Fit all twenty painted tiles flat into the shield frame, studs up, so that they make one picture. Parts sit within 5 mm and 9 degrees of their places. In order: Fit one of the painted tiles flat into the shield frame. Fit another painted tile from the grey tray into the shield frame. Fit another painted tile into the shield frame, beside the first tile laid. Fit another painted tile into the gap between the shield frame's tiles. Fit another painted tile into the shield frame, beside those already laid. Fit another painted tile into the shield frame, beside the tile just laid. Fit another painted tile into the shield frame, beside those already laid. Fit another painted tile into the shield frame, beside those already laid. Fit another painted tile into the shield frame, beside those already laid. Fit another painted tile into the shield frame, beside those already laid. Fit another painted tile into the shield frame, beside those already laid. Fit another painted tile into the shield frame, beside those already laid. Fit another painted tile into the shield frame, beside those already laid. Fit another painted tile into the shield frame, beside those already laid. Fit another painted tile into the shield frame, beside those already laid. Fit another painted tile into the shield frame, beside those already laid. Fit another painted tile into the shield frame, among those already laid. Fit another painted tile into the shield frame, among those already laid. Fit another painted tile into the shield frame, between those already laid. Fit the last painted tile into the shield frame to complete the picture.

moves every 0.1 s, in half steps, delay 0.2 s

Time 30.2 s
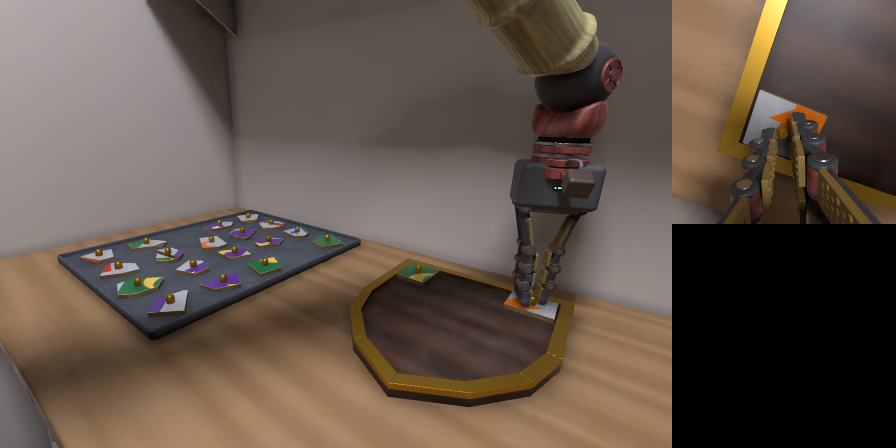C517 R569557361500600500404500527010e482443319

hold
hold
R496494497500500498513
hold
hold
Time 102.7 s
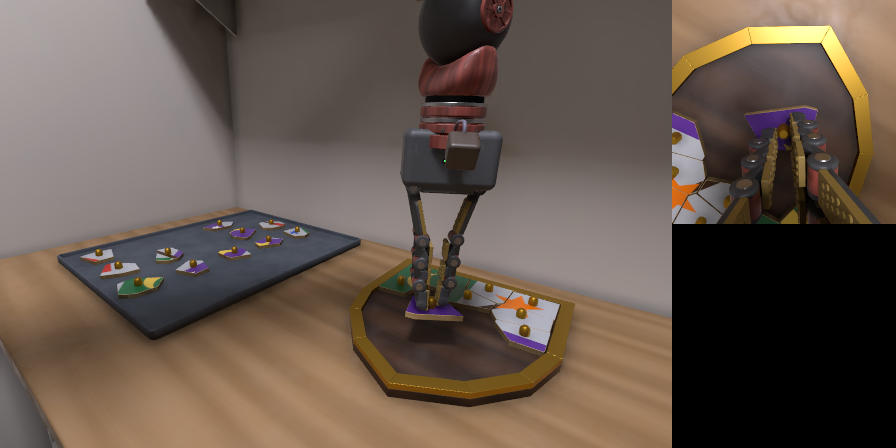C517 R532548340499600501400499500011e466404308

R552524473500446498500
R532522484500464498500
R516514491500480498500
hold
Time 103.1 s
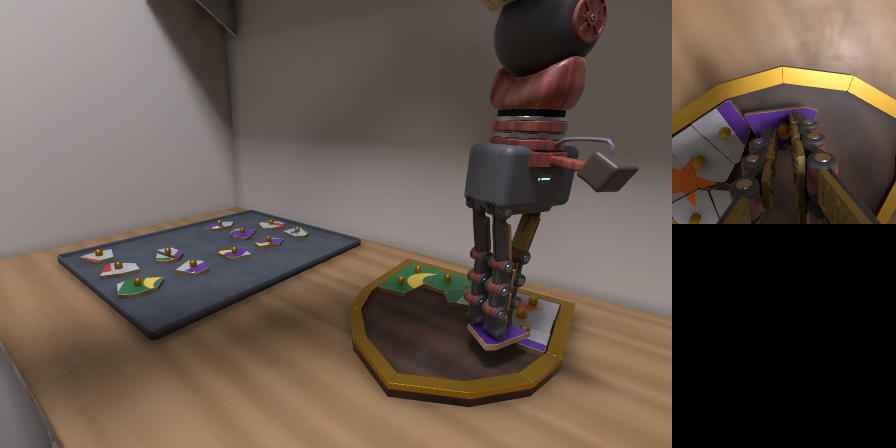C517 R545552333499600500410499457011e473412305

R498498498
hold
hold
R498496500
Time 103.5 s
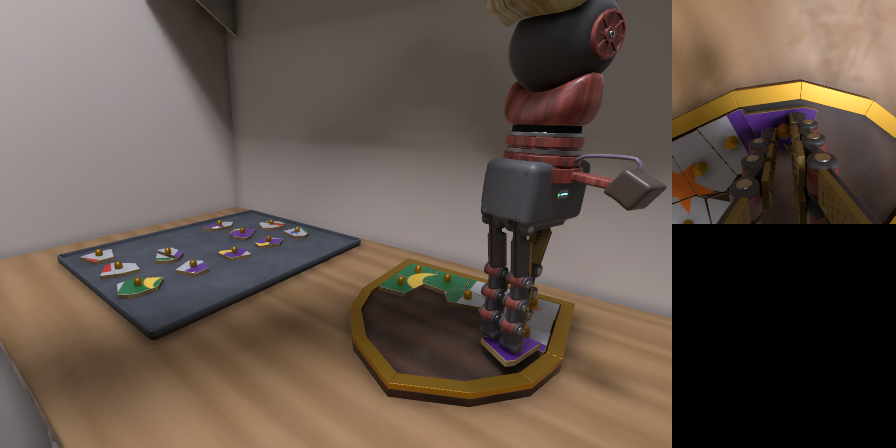C517 R547554333500600500412500452011e473413305

hold
hold
R496494501
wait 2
R496496499
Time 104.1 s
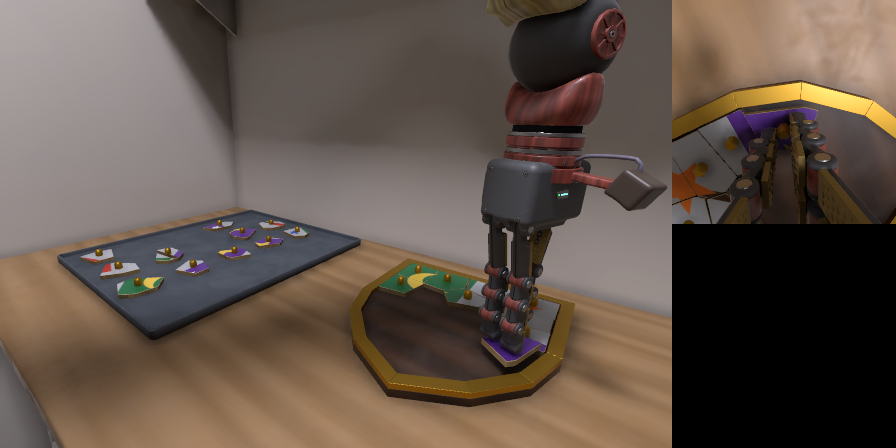C517 R547553333500600500412500453011e473413305

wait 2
R498498498
R498500498500498500500
R498504498
R498508500
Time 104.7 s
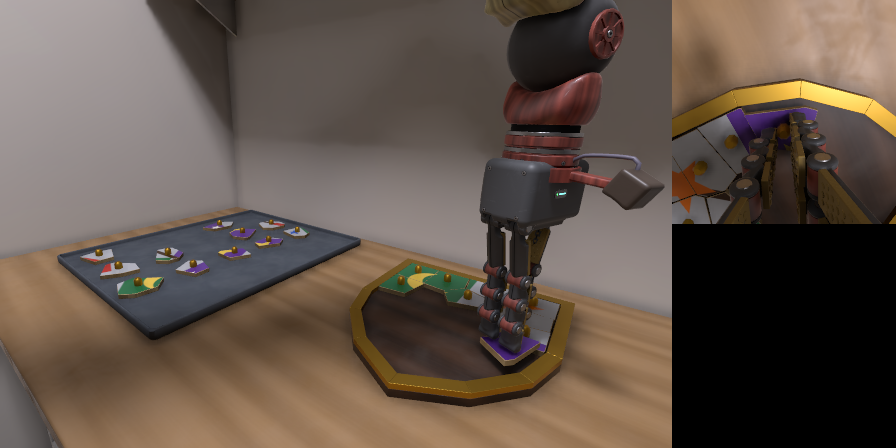C517 R547554333499600500412500452011e473413305

R498510500
R498508500
R500504498
R501500496
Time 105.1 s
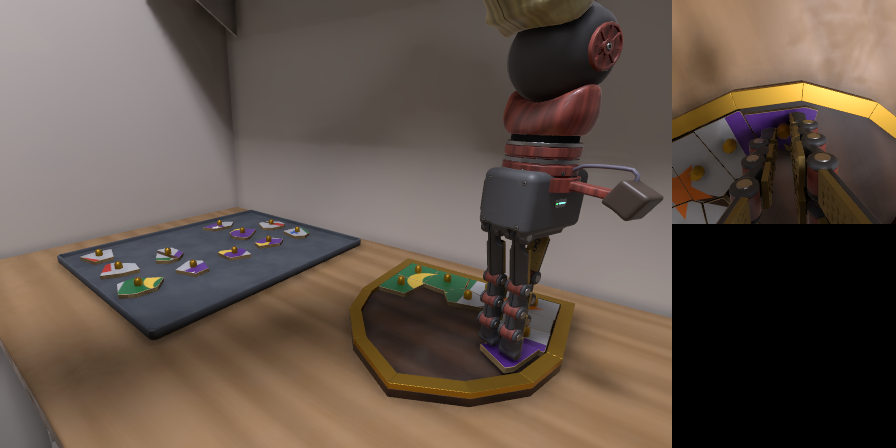C517 R547556333499600500412499452011e474415306

R501500496
R500500498
hold
hold
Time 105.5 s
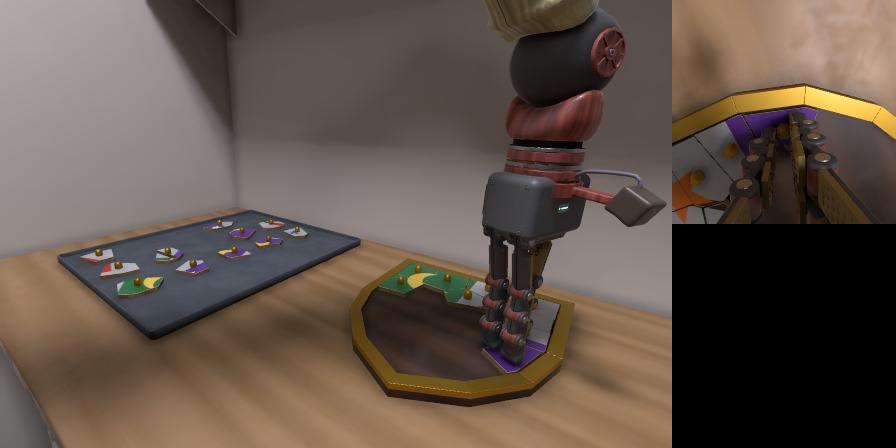C517 R547557333500600500412500452011e474416305

R498496500
hold
hold
hold
hold
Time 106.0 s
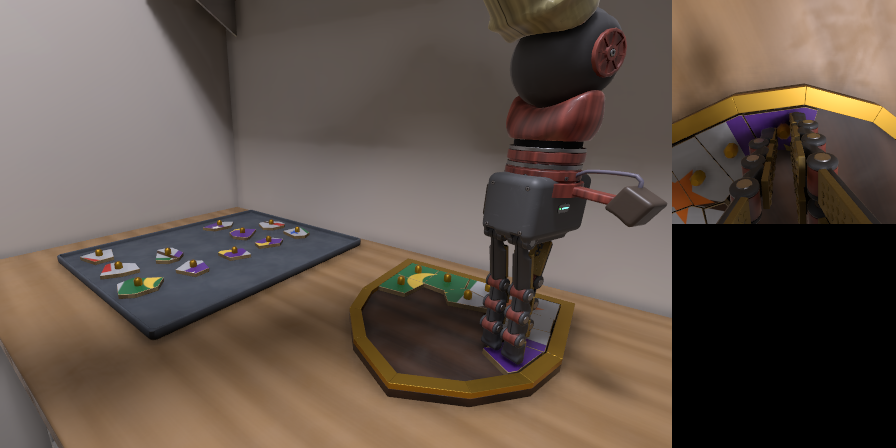C517 R548557333500600500412500452011e474416305

hold
hold
hold
R496496499500500500513
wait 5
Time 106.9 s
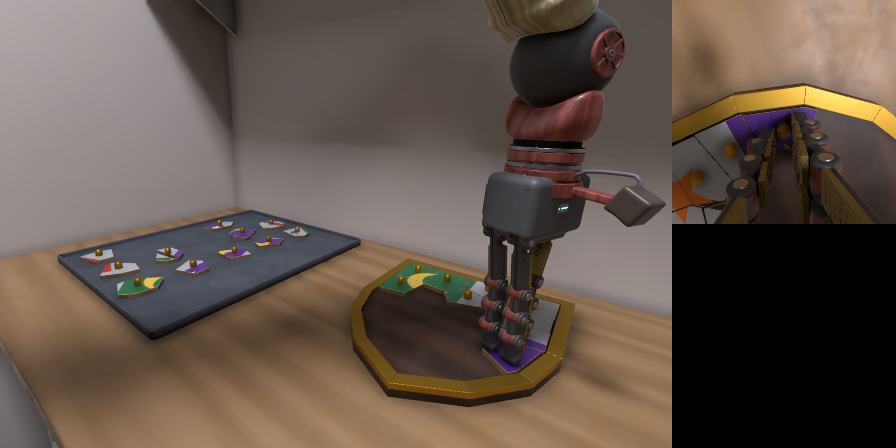C517 R547557333499600500412499452021e474416306

R498494498
R498490498
R496480499
R483462505500504498500
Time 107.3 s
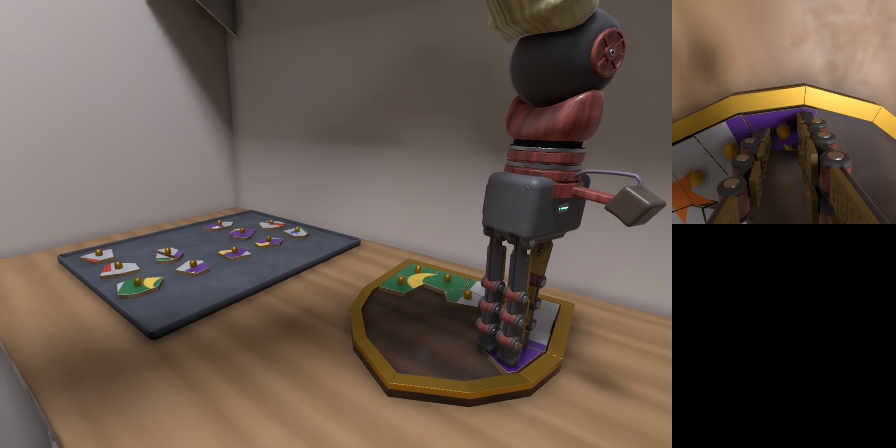C517 R548556332499600500412499452024e474416305

R463448511500512498500
R428450523500522500500
R396464531500532502500
R378482539500538502500
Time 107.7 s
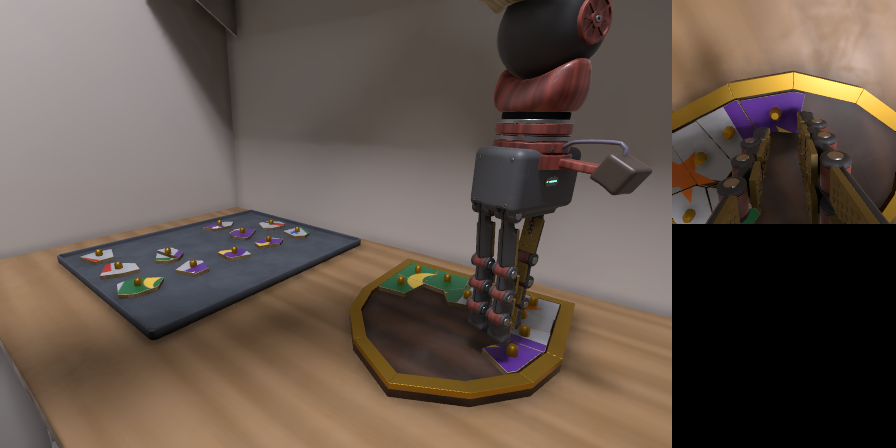C517 R541548335500600500409500459024e468406306

R374492541500540500500
R372498540500540502500
R372498540500542502500
R372496540500542502500
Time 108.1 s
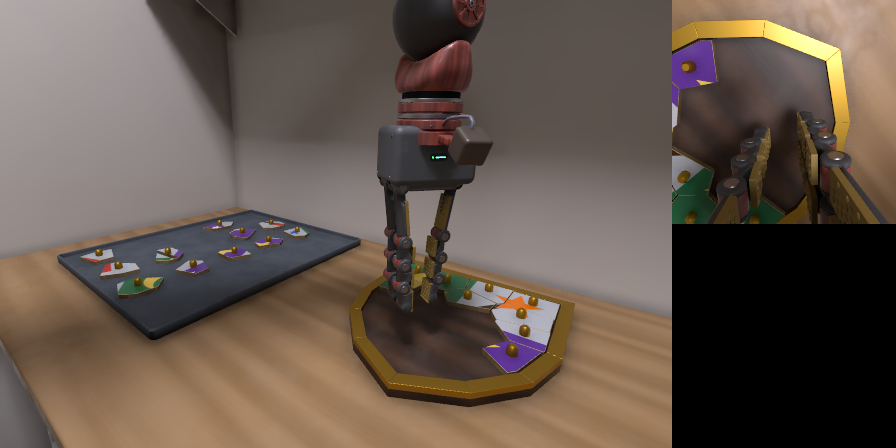C517 R516547343501600500401501485024e456396311

R370498540500540502500
R372496540502540502500
R372498540502542502500
R372496540502542502500
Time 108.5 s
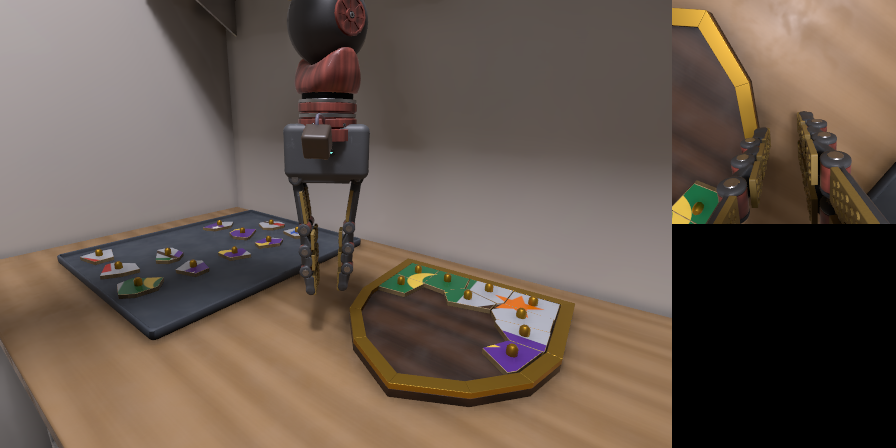C517 R490547352501600500401501514024e443389317

R372498542500540502500
R372496542500540502500
R372498542502540502500
R374498541502542500500
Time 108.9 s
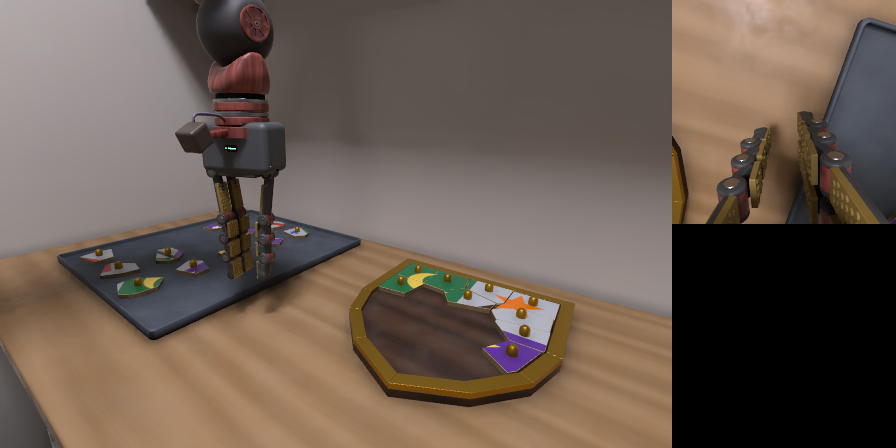C517 R465546360501600499409501542024e430385323

R374500539502542502500
R378502541502540502500
R386510539502536502500
R406520531502530502500
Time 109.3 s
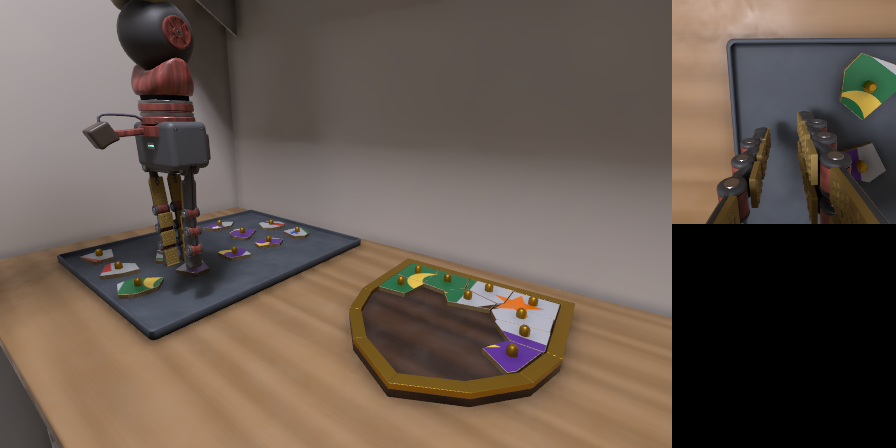C517 R439547369501600500425501566024e416383329

R431528521502522502500
R461524513502514502500
R482516507
R496504501502502502500
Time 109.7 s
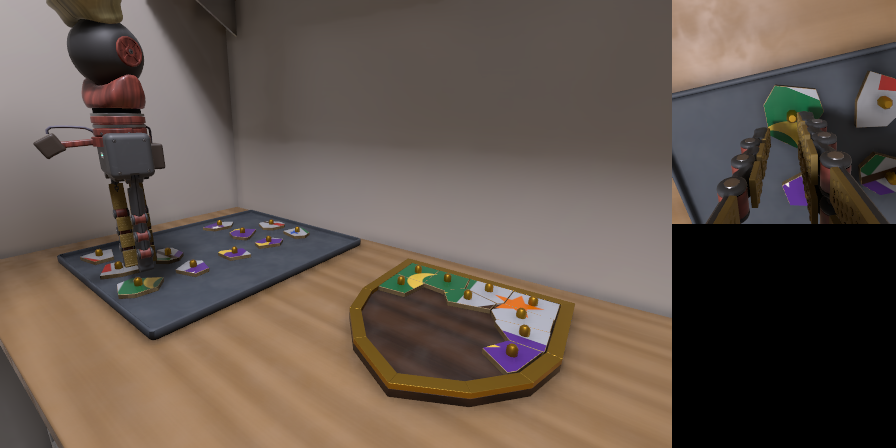C517 R424552374501600500437501578024e408386335

hold
hold
R500498498
hold
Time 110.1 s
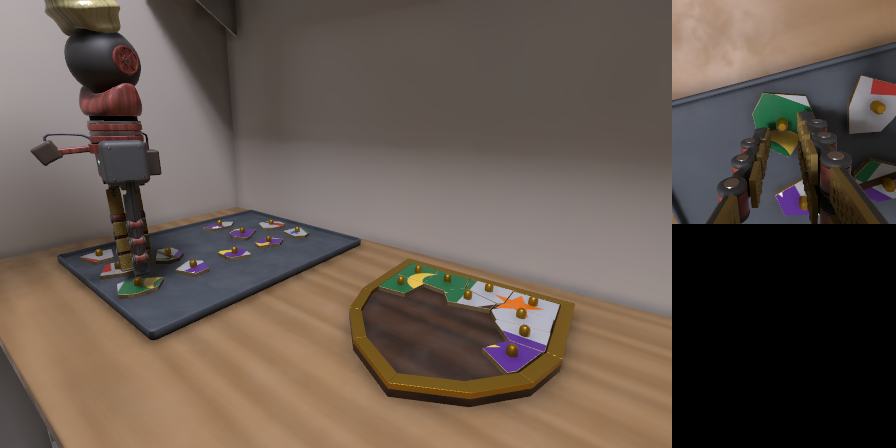C517 R423553374500600500438500578024e408386336

hold
hold
R505498497
hold
R503498496
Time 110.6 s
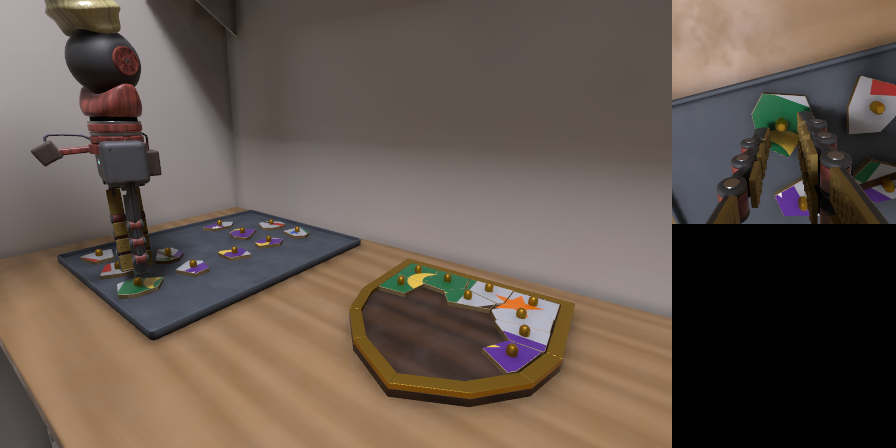C517 R423553374500600500438500578024e409387336

hold
hold
R500502498500498500500
R500508498500496500500
R500516498
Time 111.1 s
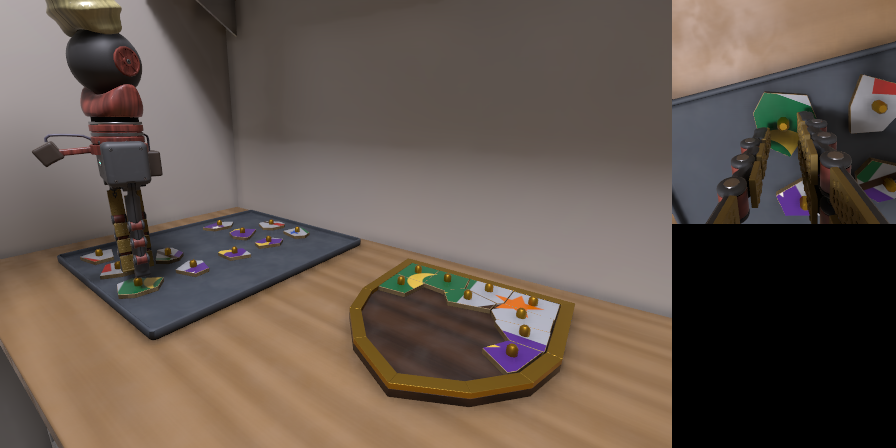C517 R424553374500600500438500578024e409387336

R500518498500498500500
R500516498
R500510498500500500476
hold
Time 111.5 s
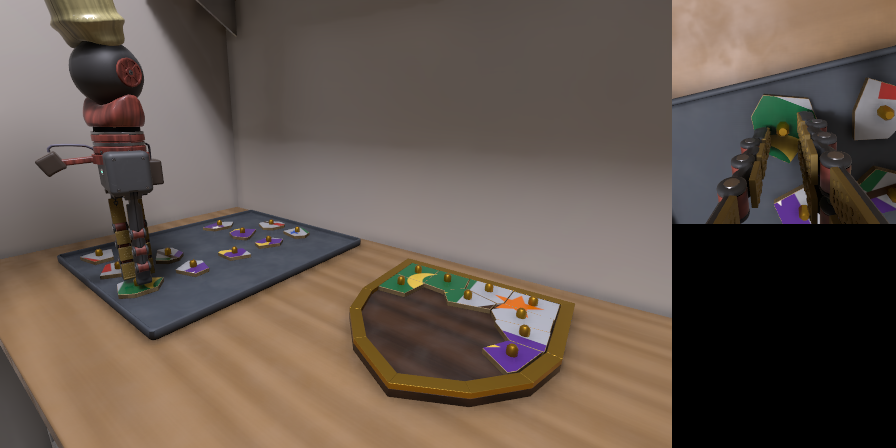C517 R424557374500600500436500577024e409389338

hold
hold
hold
hold
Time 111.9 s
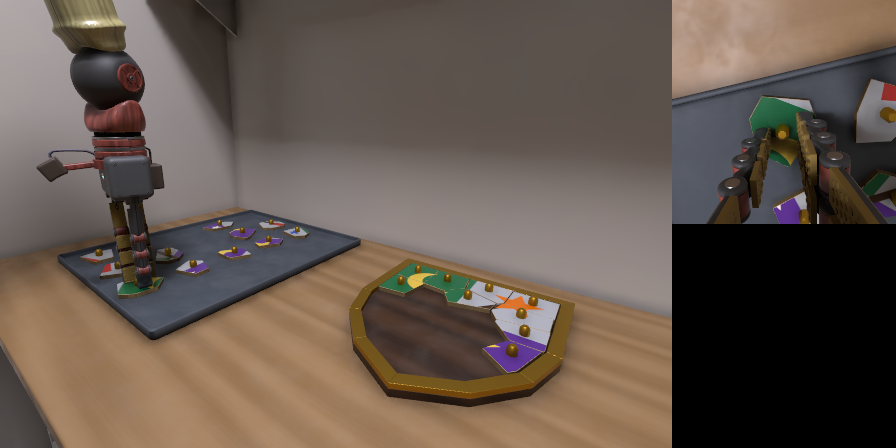C517 R424558374500600500436500577017e410390339

hold
hold
hold
hold
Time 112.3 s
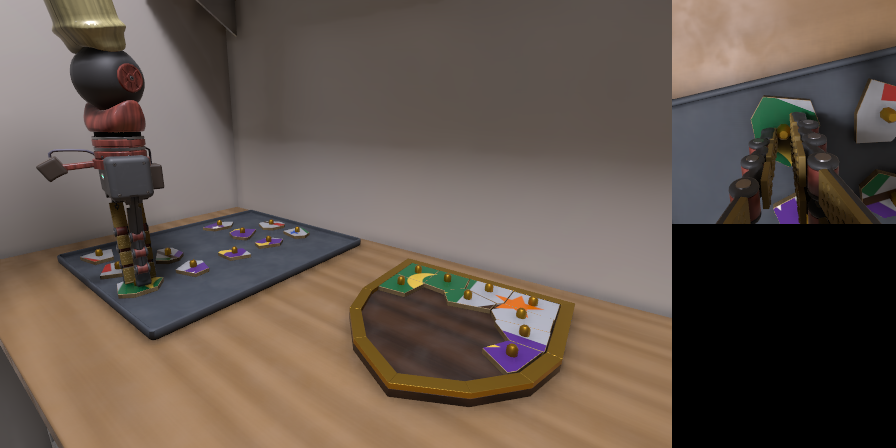C517 R424558374500600500436500577011e410390339

R500496498
R500490498
R503480496
R519462496502496500500
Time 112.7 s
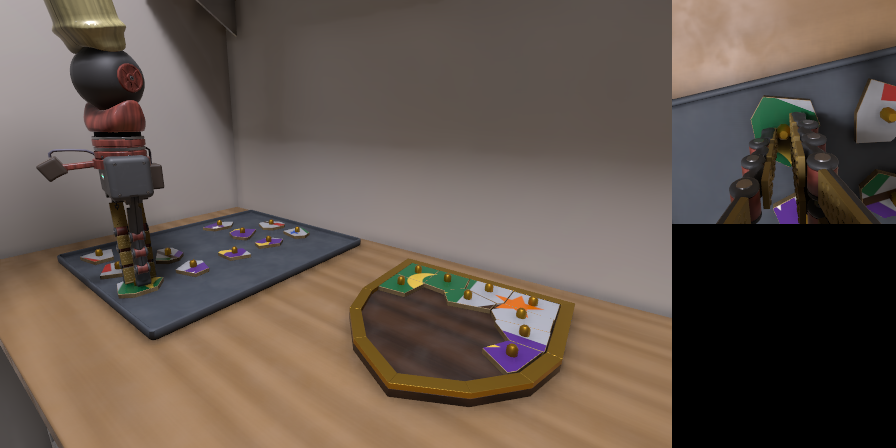C517 R423558374500600500436501577011e410390339

R542446494502492500500
R579450493500488500500
R610464489498484500500
R631484487498482500500
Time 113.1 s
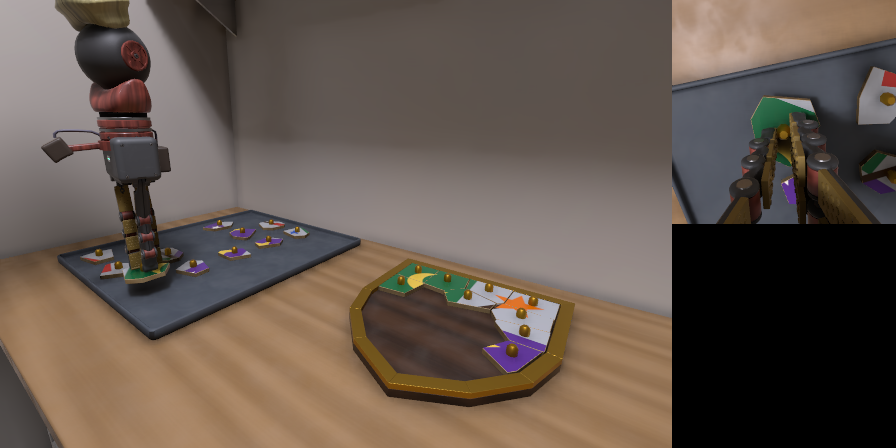C517 R431549373500600501432499574011e412384333

R639492488500480500500
R641498487498480498500
R641496487498478498500
R639496486500478498500
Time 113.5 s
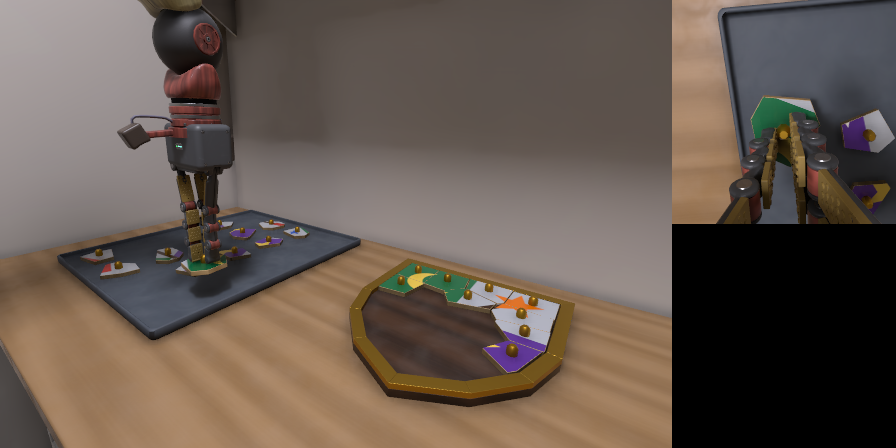C517 R459547371499600500423499564011e427387329

R639498486500478498500
R639498486501480496500
R641498487499480496500
R639498486498480498500
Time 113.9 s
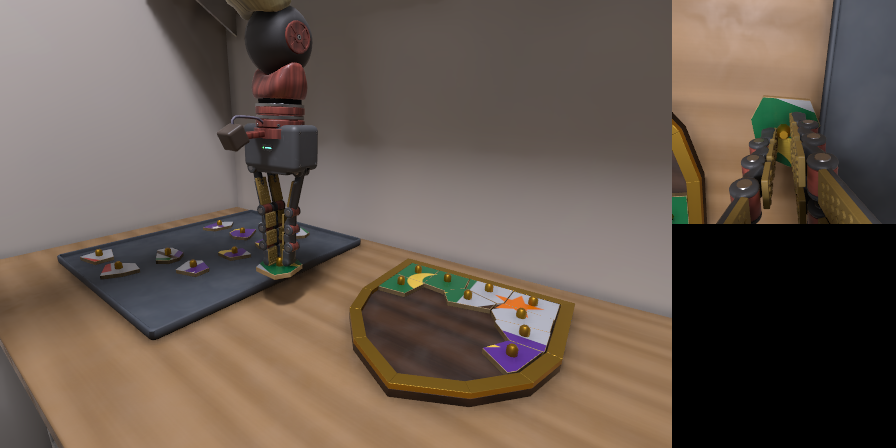C517 R487547369499600500414499552011e442393326

R639498488500478498500
R634502490500478498500
R627508488501480496500
R602520489501484496500
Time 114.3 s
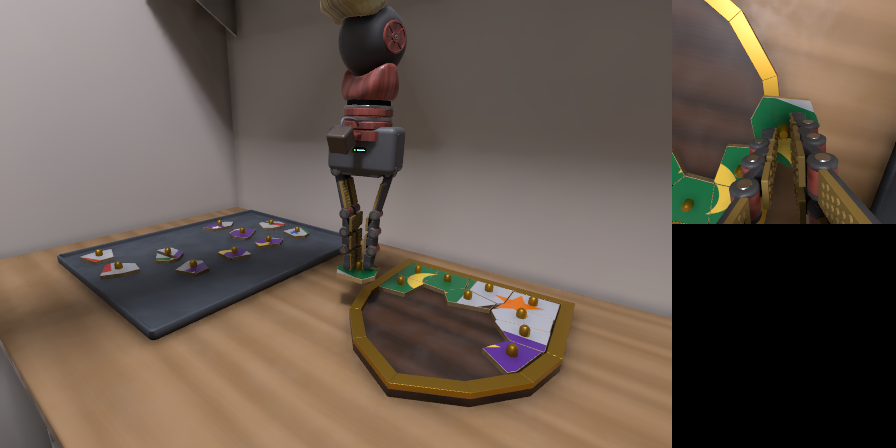C517 R515547367498600500408498538011e456402323

R577526493501488496500
R545524497
R521516498498496498500
hold
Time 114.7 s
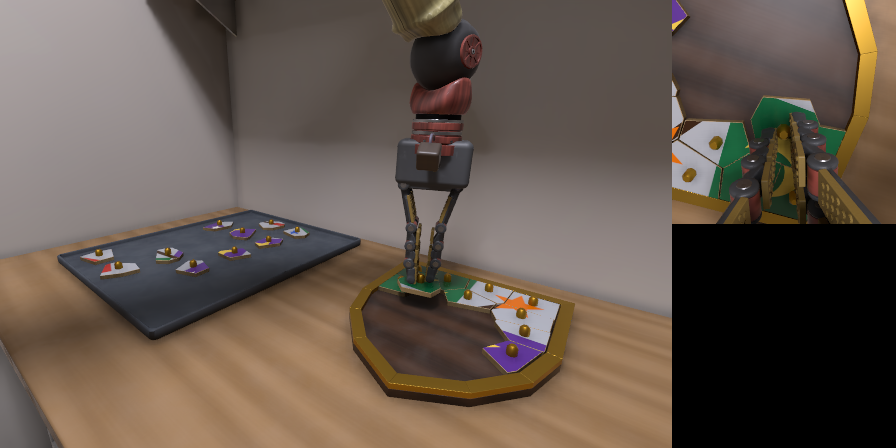C517 R533553365499600500405499530011e465413323

R498498500
hold
hold
hold
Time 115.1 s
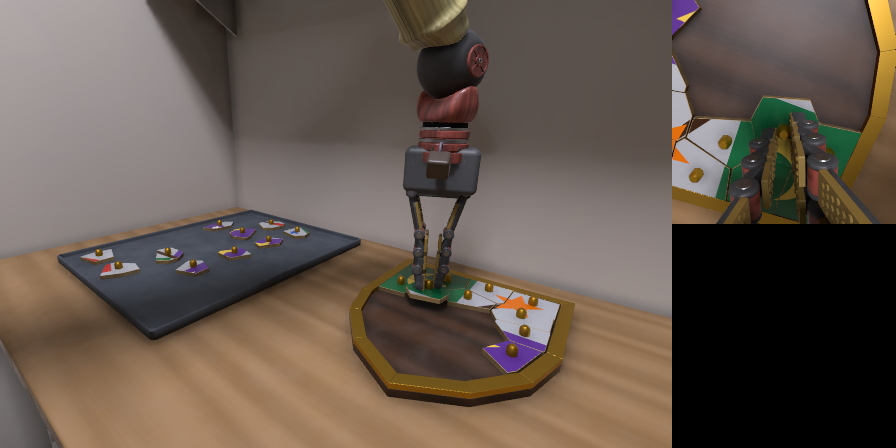C517 R534553365500600499404500529011e466414323

hold
hold
R494496499
hold
R494496499
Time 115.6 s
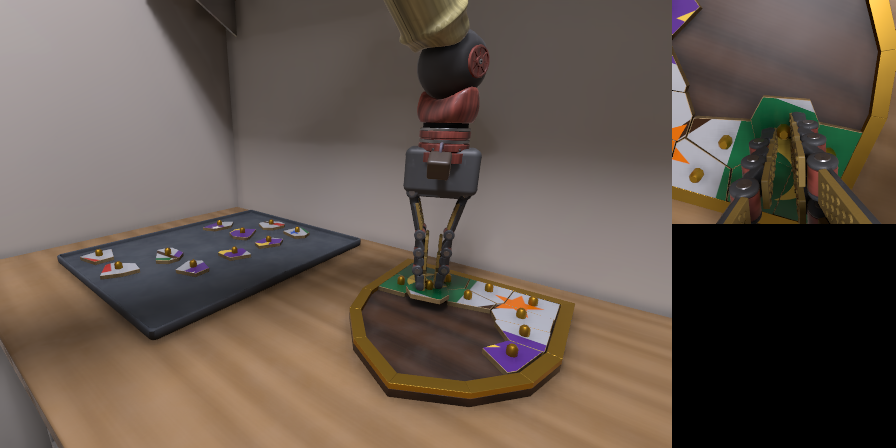C517 R534554365500600499404500529011e466414323

R496494499
hold
hold
R498498500
R498500498
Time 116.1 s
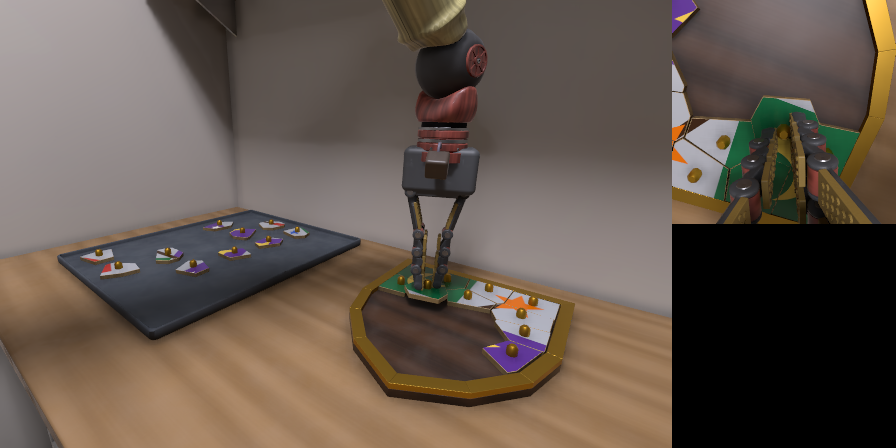C517 R533553365500600499404500529011e465414323

R498504498
R498508498502498498500
R498508500
R498506500
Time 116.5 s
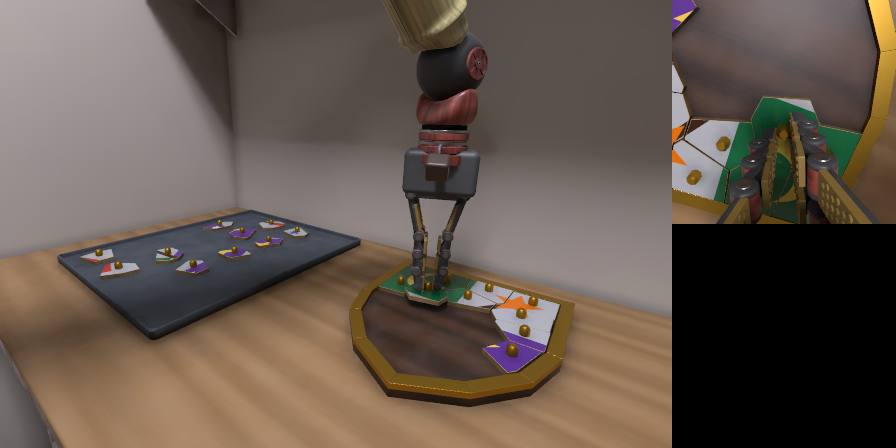C517 R533555365500600500404500529011e466415323

R500502502500500500500
R499502504
R499500504
R500500502
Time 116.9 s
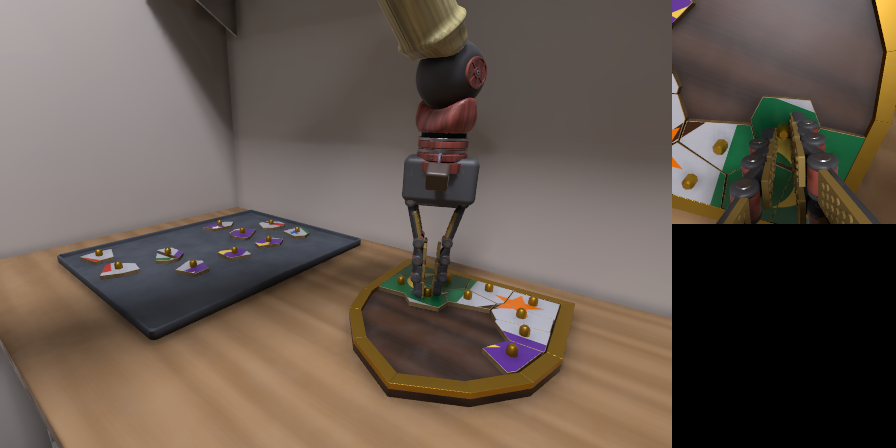C517 R534557366500600500404500529011e466417324

hold
hold
hold
R496498499500500500513
hold
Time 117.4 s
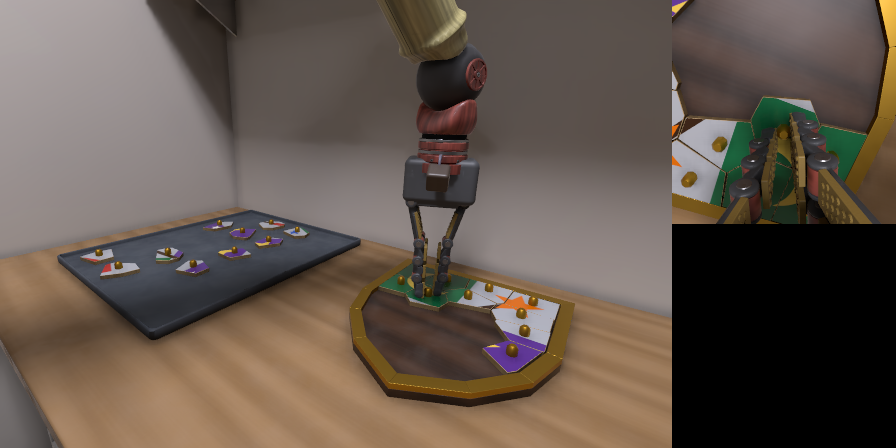C517 R534557366500600500404500529011e467417324

hold
hold
hold
hold
R498492498
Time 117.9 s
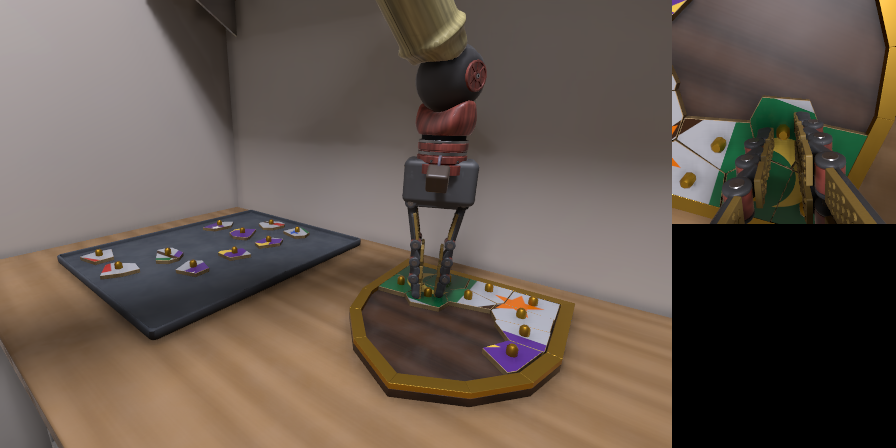C517 R534557366500600500404500529024e467417324

R498486500
R489470502
R474450507
R448444518
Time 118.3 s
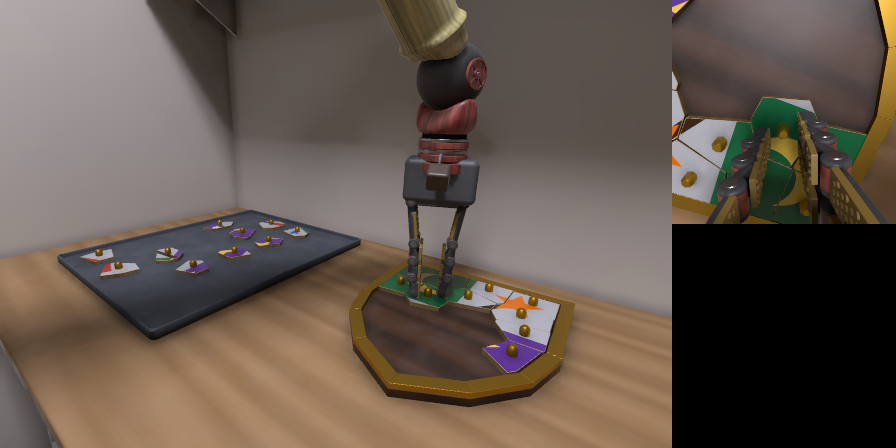C517 R534556366500600500404500529024e466416324

R413454530
R384474539
R372486542
R369494544
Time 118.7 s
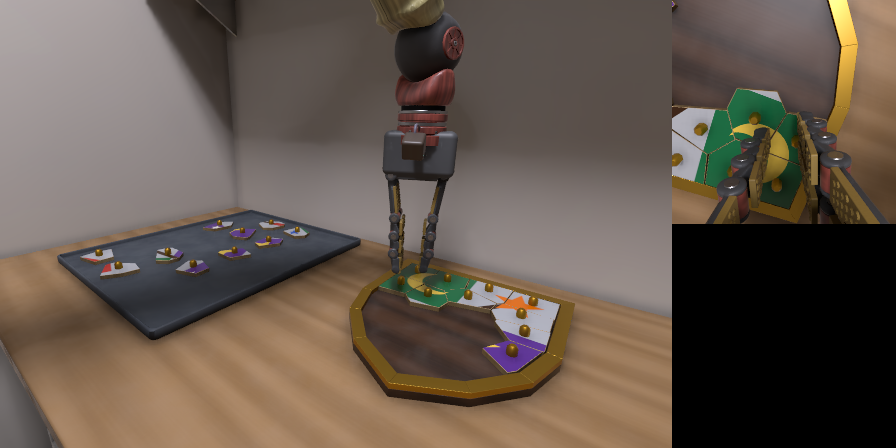C517 R521547370500600500404500529024e456404326

R369498544
R369498544500502502500
R369496544
R369496544
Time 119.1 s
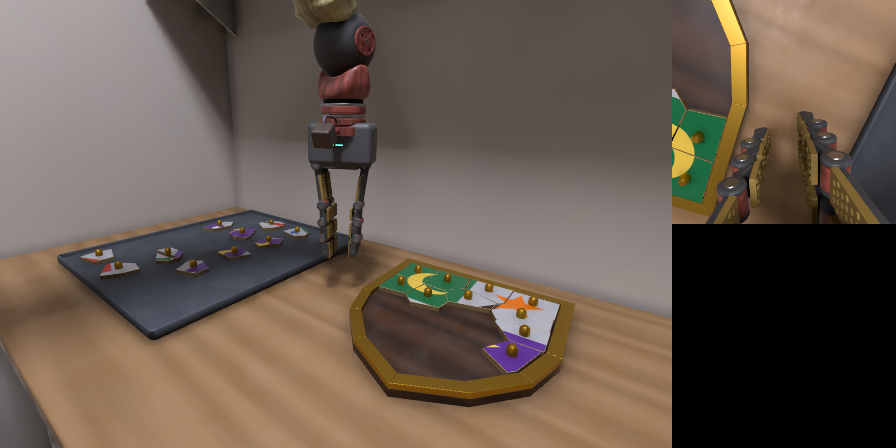C517 R495547380501600500404501529024e443397332

R371496544
R369498544
R369498544
R369498544
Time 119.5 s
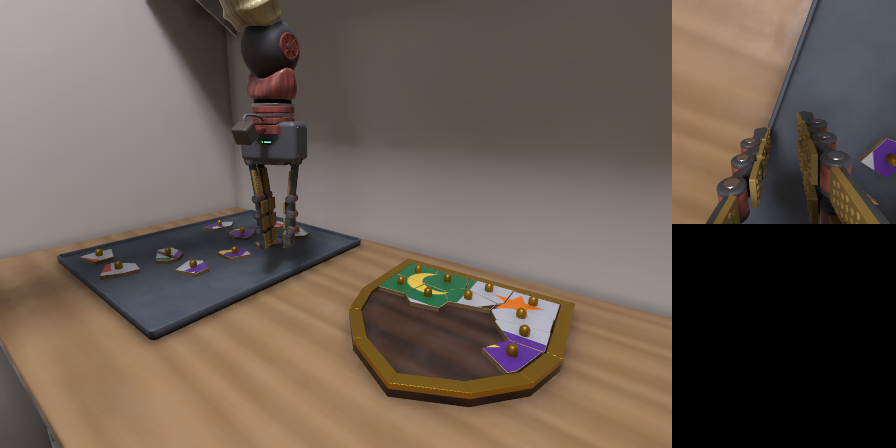C517 R469546389501600499405501530024e429393338

R371498544
R373500545
R377504543
R393512538
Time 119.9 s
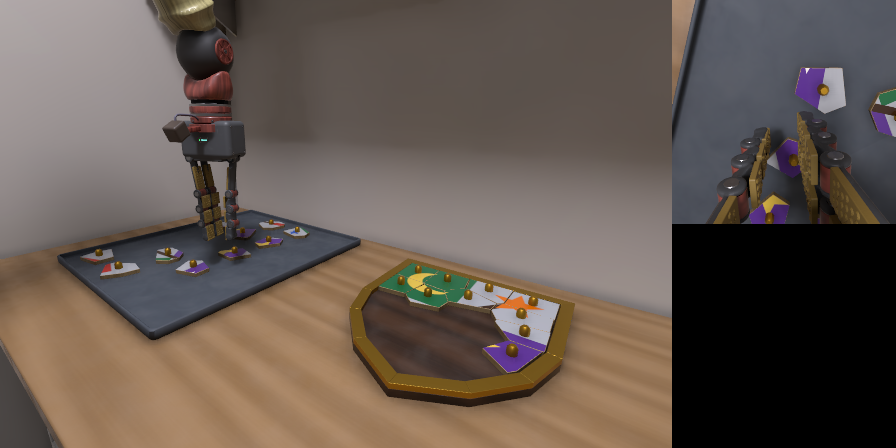C517 R443547398501600499405501530024e414391343

R415524530502502502500
R443528519
R470522508
R489510504
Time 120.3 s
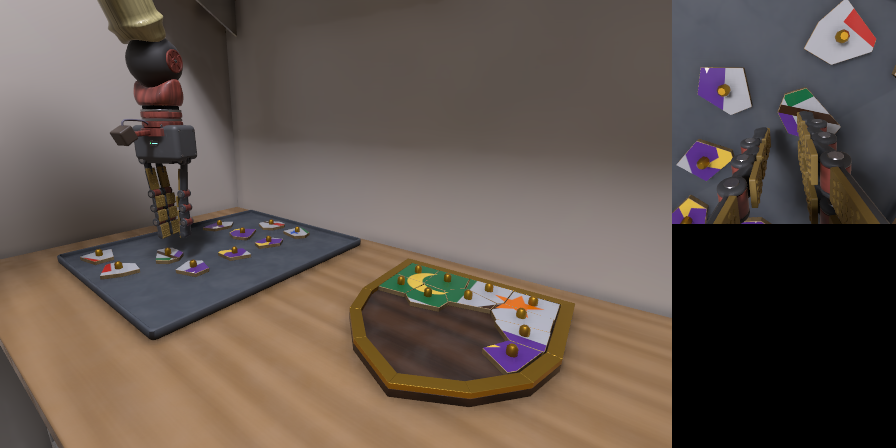C517 R422550405501600499405501530024e405394349

hold
hold
hold
hold
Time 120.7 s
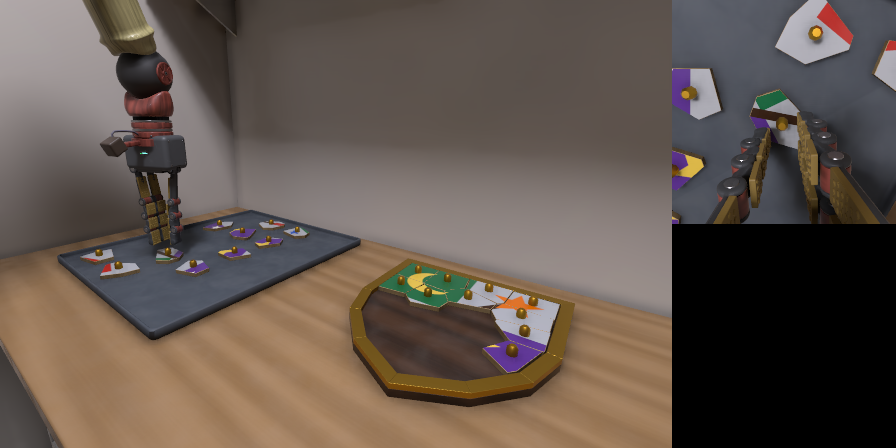C517 R419553406500600500405500530024e404395350

hold
R505498497
hold
R503498496
hold
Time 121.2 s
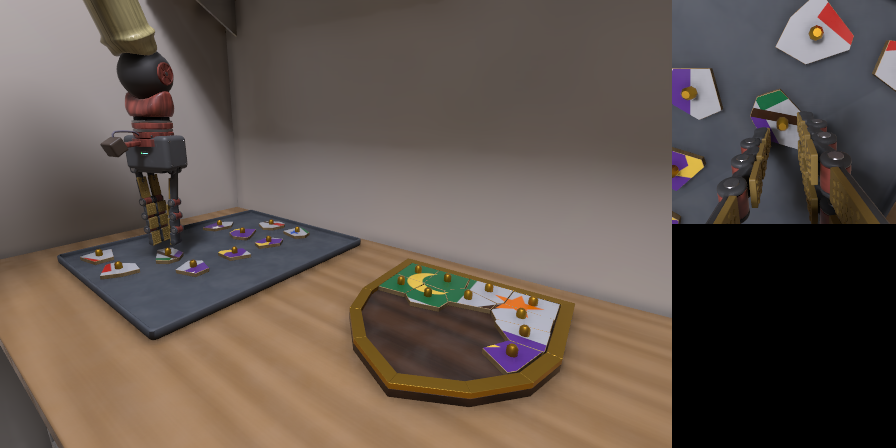C517 R420553406500600500405500531024e405395350

hold
R500502498500496500500
R500508498500494500500
R500516498
R500518498500496500500
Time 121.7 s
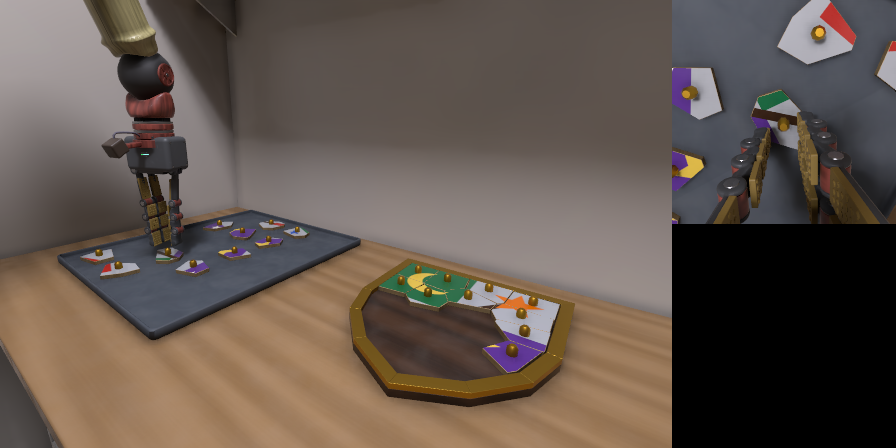C517 R420554406500600500404500529024e405396351

R500514498
R500508498502500500476
hold
hold
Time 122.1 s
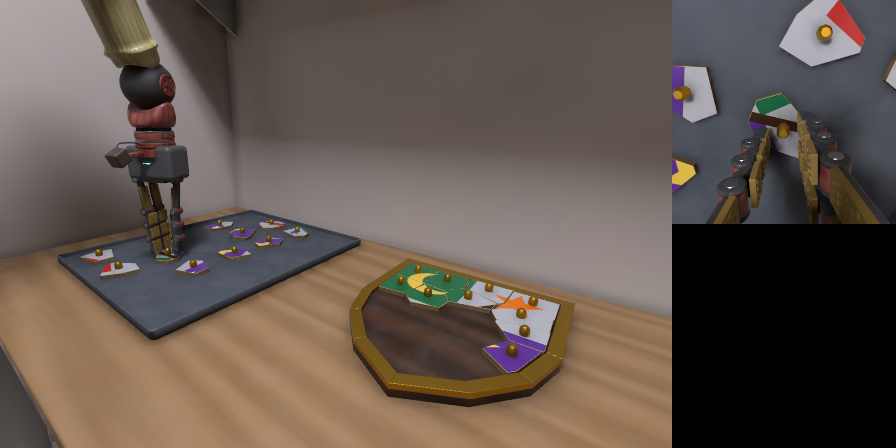C517 R420558406500600500404500527024e405399352

R502496498
hold
hold
hold
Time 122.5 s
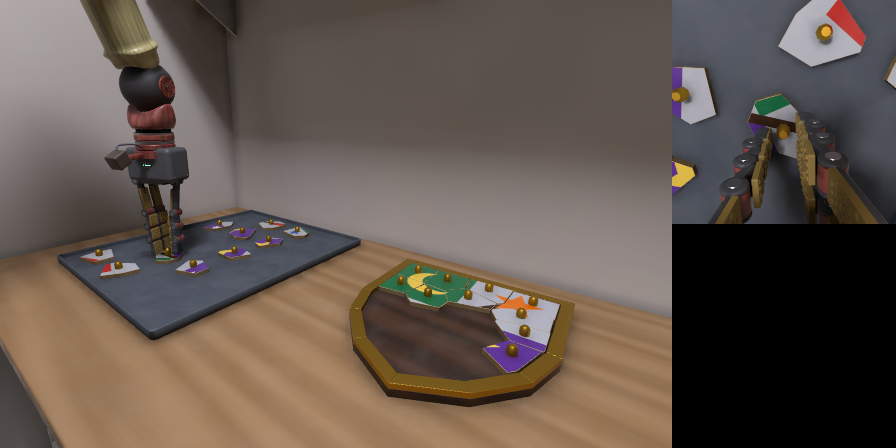C517 R420558406500600500404500527014e405399352

hold
hold
hold
R500496498
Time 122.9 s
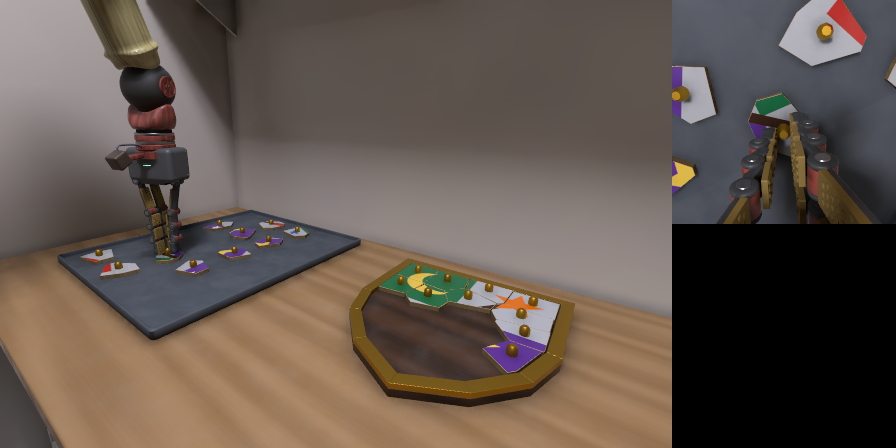C517 R420558406500600500404500527010e405399352

R500490498
R503480496
R516460489500508500500
R538446481500520500500
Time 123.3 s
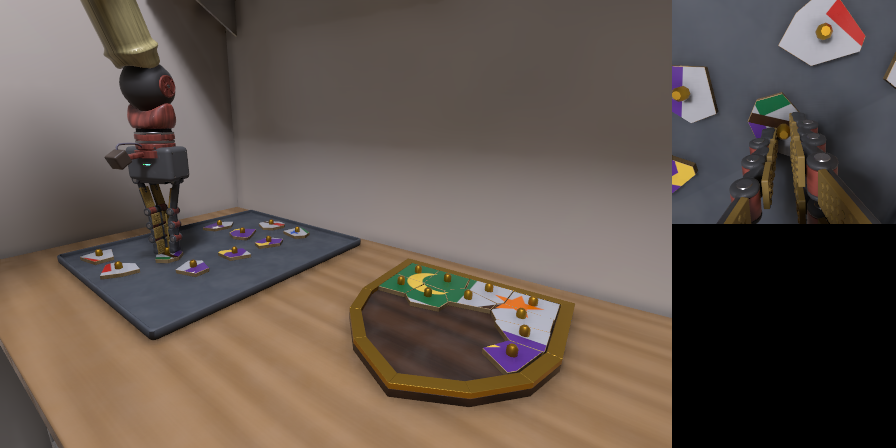C517 R420557406500600500404500527010e405398352

R570448467500538500500
R599464452498554500500
R617482445498564500500
R625492445498566500500
